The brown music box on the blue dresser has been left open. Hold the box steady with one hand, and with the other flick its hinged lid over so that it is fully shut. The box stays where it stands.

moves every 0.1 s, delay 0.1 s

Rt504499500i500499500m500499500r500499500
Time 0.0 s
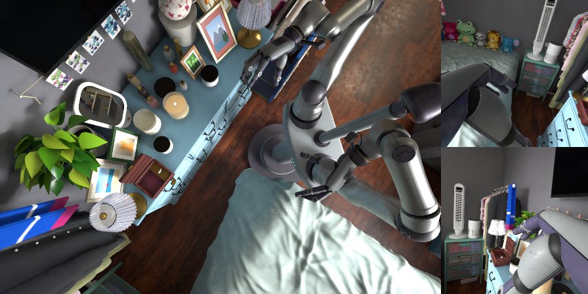C583 R534695324474570433416450480106t516488636i528615637m505616638r482616634 L564692246433574508512500599106t517512636i528385637m506384638r482384634

Rt519498499i500502499m500484501r501490501
Rt519498499i499494502m500482501r502482503
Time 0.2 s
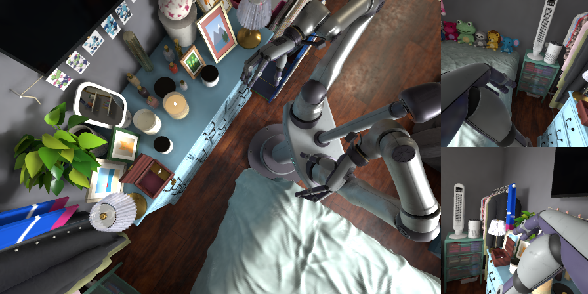C583 R534695324474570433416450480106t523487636i528614637m506612638r483613634 L564692246433574508512500599106t517512636i528385637m506384638r482384634

Rt518499498i499490502m500486502r502482502
Rt517499497i499491502m500482498r502482501
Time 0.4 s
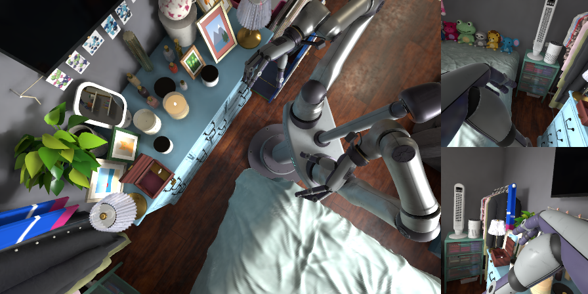C583 R534695324474570433416450480102t536486635i528609639m505599639r484600636 L564692246433574509512500599106t517512636i528385637m506384638r482384634

Rt516500497m500483498r502483499
Rt513500497i499494500m500483497r502483498
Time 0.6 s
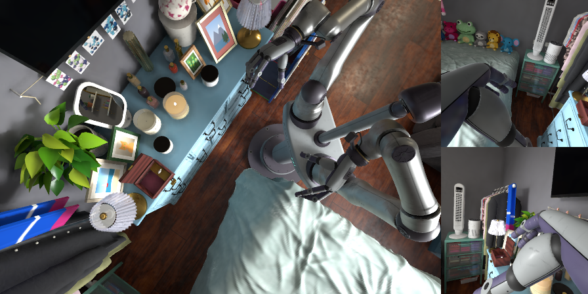C583 R534695324474570433416450480094t548486633i527605639m506587638r485589636 L564692246433574509512500599106t517512636i528385637m505384638r482384634

Rt515501495m500483495r501483497
Rt516501494i499494500m500484494r501483496
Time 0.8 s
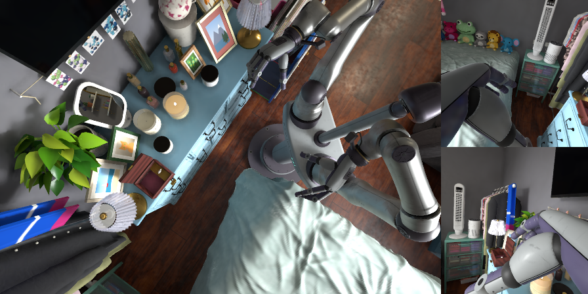C583 R534695324474570433416450480086t556486631i527601639m506577636r486578635 L564692246433574509512500599106t517512636i528385637m506384638r482384634

Rt515501495i499493500m500484494r501484495
Rt513501495i499493500m500485493r501484494
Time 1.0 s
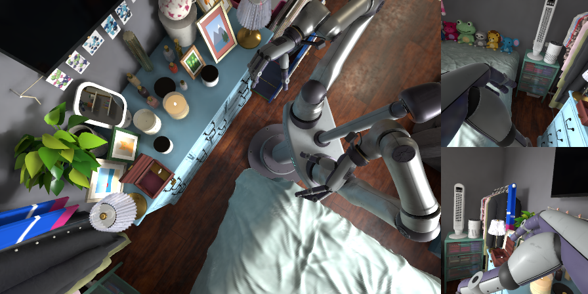C583 R534695324474570433416450480079t567487626i527597639m505567632r487567632 L564692246433574509512500599106t517512636i528385637m506384638r482384634

Rt514502494i499494500m500486492r501485493
Rt515503492i500495499m500486491r501486492
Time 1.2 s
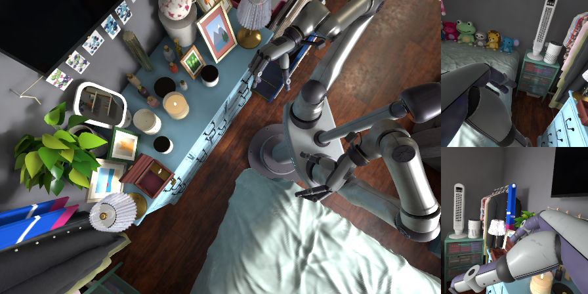C583 R534695324474570433416450480071t575488623i526593639m506557627r488557627 L564692246433574509512500599106t517512636i528385637m506384638r482384634

Rt515503491i500496499m500487490r501486491
Rt514503491i500496499m500488489r501487490 Lt500502500i500497499m500499500
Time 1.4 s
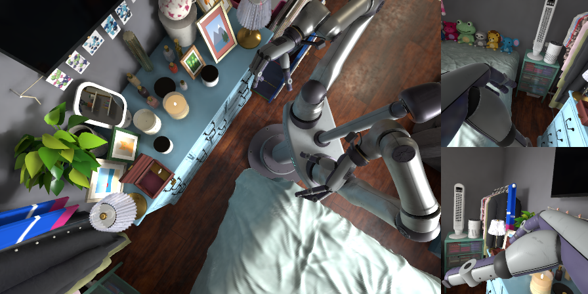C583 R534695324474570433416450480063t585490618i526590639m506548621r488548622 L564692246433574509512500599106t517512636i528385637m505384638r482384634

Rt512502492m500489489r501488490 Lt500509497i501489495m500493497r500497499
Rt512503491m500490488r501489489 Lt499518491i502479487m500488492r499492495
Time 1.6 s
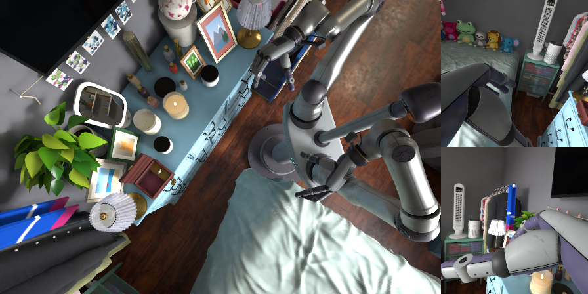C583 R534695324474570433416450480057t594491612i526588638m506541614r489540615 L564692246433574509512500599106t517515635i529381636m506382637r482383634

Rt513504489m500491487r501490488 Lt502523484i503477481m500479485r498482488
Rt513505488m500492487r501491488 Lt501520484i502482482m500480484r497476482
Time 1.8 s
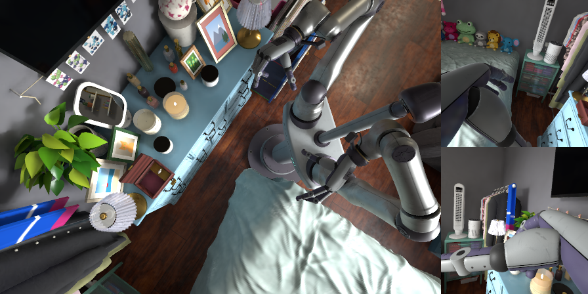C583 R534695324474570433416450480051t602493605i526588638m505535606r489533608 L564692246433574509512500599106t517530627i531365626m506371630r481375628

Rt512506488m500493487r500492487 Lt502511489m500488489r498483486
Rt512506487m500494487r500493487 Lt497505494m500492492
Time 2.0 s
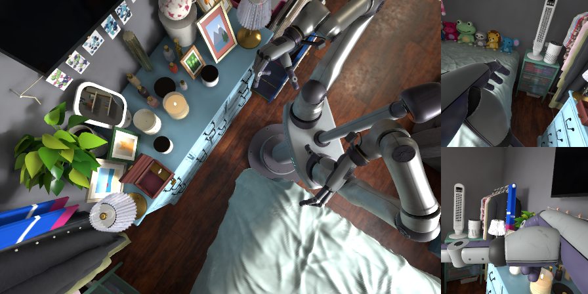C583 R534695324474570433416450480045t610497597i526588638m506530597r490527600 L564692246433574509512500599106t518539618i532357616m506360620r480359617

Rt510506487m500497489r500494488 Lt499502498m500495495r499495494
Rt509506487m500499492r500497490 Lt499499500i500502502m500498499r500499498
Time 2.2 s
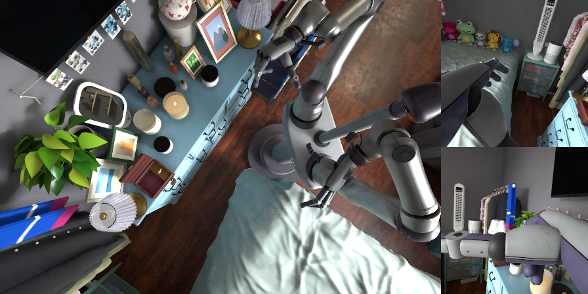C583 R534695324474570433416450480040t617501589i526588638m506527589r490523592 L564692246433574509512500599106t516541616i532356614m505356616r479357614

R494501497501500500500t508506488m500501494r500499492 L494504498500501500500i500503503m500501501r500501500
R484504493502500500500t506504490r500501494 L485509495500502500500t500499500r500501502
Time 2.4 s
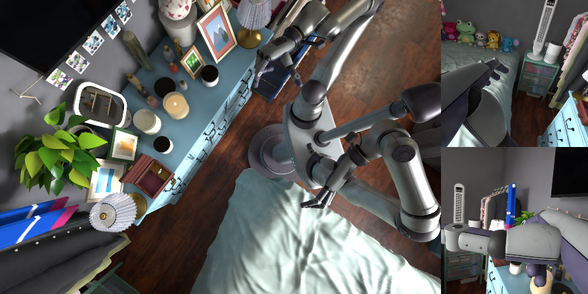C583 R533695324474570434416450479036t622505581i526588638m506527585r490522586 L563693246433574509513500599106t517540616i532357616m506356617r479357613

R472507488503500501500t506505489r500501495 L474516492500503501500
R462510484504500502500t506507487r500501495 L464523489501505501500
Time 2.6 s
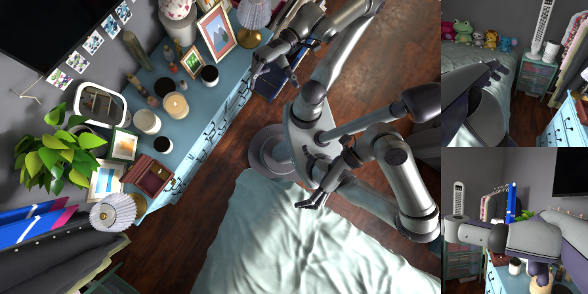C583 R528697321474572435416450478034t626508574i526588638m506528583r490523582 L558696244433573510515500599106t517540616i531359617m505357617r479357614

R456511481504500502500t506507486r500502495 L457527487501506501500
R455512482504500502500t505507485r500501496 L456527487501506501500
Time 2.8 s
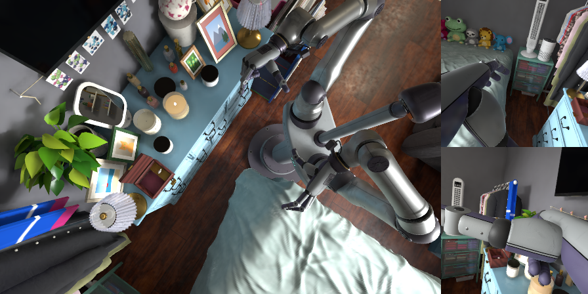C583 R518699317474573437417450476029t630513565i526588638m505528583r490524579 L549702242433573514519499598106t517540616i531359617m506357617r479357614

R454512482504500502500t504507485 L456527487501506502500
R454512481504500502500t504507486 L456528486501506502500
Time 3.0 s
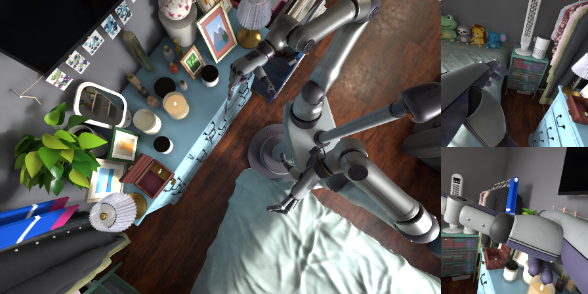C583 R510701315473575439417450475025t633516558i526588638m506528583r489524577 L541706240433572517523498597106t517540616i531359617m506357617r479357614

R455512482504500502500 L457527487500505502500
R455513482504499503500 L456527487500505501500
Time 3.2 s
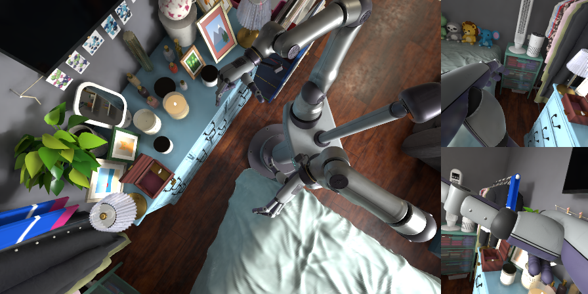C583 R498705310472577442418449472021t635521547i526588638m506528583r489524577 L529714237433571521528498596106t516540616i531359617m506357617r479357614

R455513481503499503500 L456527487501506501500
R455513481503499503500 L456528487501506502500
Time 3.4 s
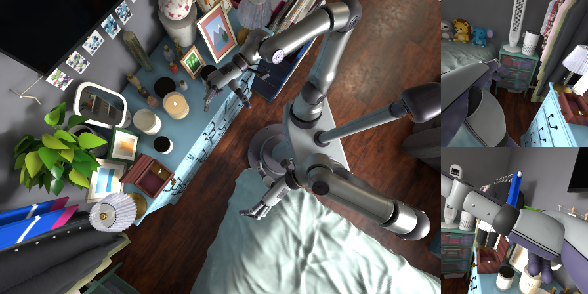C583 R487708306471577444420449470020t636522546i526588638m506528583r489524577 L519719235434571524532497595106t516540616i531359617m505357617r479357614

R456513482503499503500 L456528488501506502500
R455513482503499503500 L455528488501505502500
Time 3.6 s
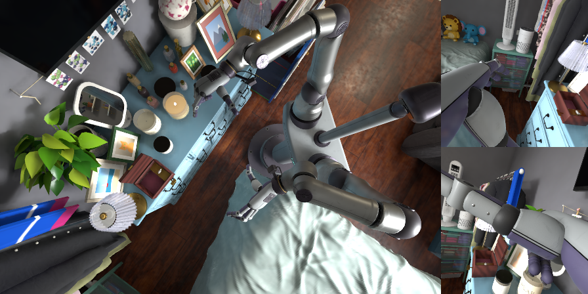C583 R478711302471578445421448468020t636522546i526588638m506528583r489524577 L510725232434570528537497593106t516540616i531359617m506357617r479357614

R455513481502498503500 L456528487501505502500
R456513481502498504500 L456528488500506502500
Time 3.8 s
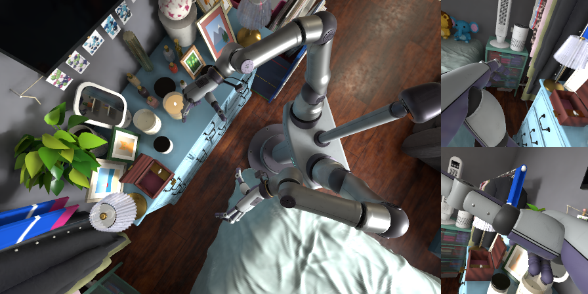C583 R468713298470579446422447465020t636522546i526588638m505528583r489524577 L500731230435569531540497592106t516540616i531359617m505357617r479357614

R456514481502498504500 L455528488500506502500
R456514481501498504500 L455528489501505502500
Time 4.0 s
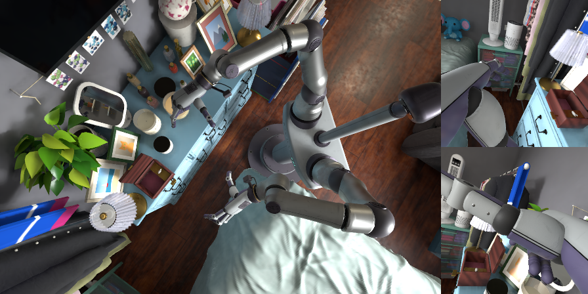C583 R458717294469579448425446463020t636522546i526588638m505528583r489524577 L490737228435568534545497589106t516540616i531359617m505357617r479357614

R456515481501498505500 L455528489501505502500
R456515481501498506500 L455528490501505502500
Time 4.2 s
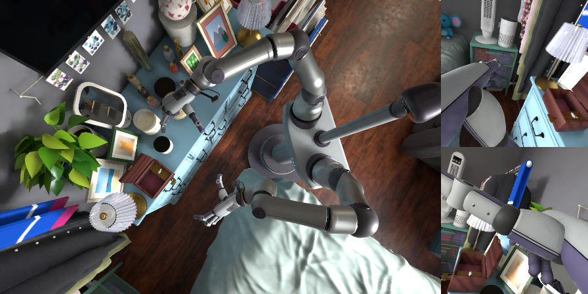C583 R448720290467579448427444461020t636522546i526588638m506528583r489524577 L480743226436567537548497588106t516540616i531359617m506357617r479357614

R457517481500497505500 L455528491501505502500
R457517481500497505500 L454528491500506502500
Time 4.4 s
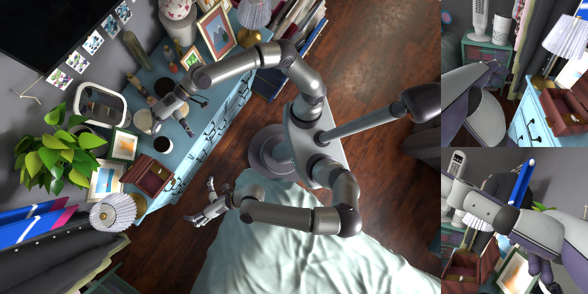C583 R438723286466578447430442459020t636522546i526588638m506528583r489524577 L471749224437566541552497586106t516540616i531359617m506357617r479357614

R460518482500498506500 L456527493500506502500
R465519484499499506500 L460524495501504502500
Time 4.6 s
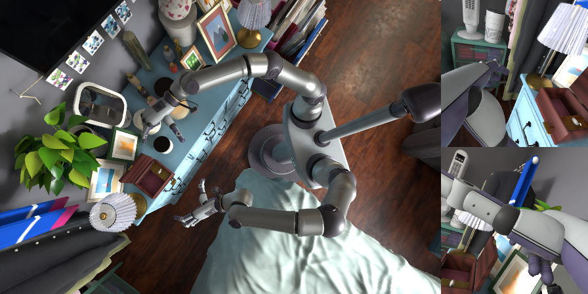C583 R431726283465577447432440457020t636522546i526588638m505528583r489524577 L463754223438566543555497583106t516540616i531359617m506357617r479357614

R472518487499499505500 L466520498501503501500
R480517489500498504500 L474516502500503501500
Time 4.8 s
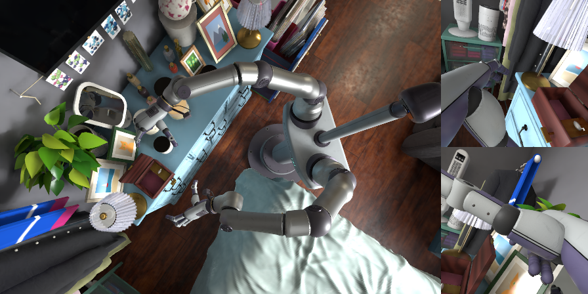C583 R423732279462575447436437457020t636522546i526588638m506528583r489524577 L454760223440565546558497581106t516540616i531359617m506357617r479357614

R488510494 L484508503
L493503501
